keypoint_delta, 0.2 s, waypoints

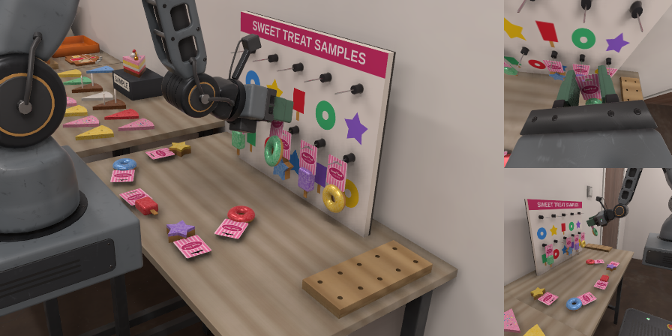R 54 326 917, 76 35 54, 64 -28 -71, 33. Camera 571, 1 43 90, 100 -3 0

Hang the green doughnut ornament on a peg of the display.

R518497524517438509506457508
